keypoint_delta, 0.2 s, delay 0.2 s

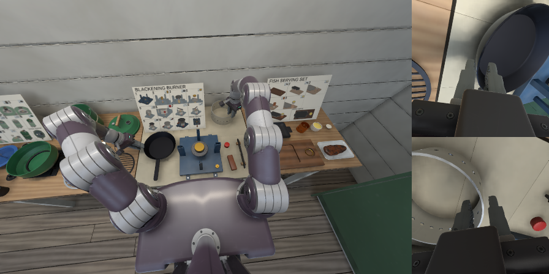R 170 706 604, 0 100 0, 59 -1 -81, 26. L -395 740 377, 46 88 11, 85 -47 22, 19. Base. Camera 805, 0 86 52, 100 0 0

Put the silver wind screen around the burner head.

R503541498498500502497501501 L500500500 B500500500
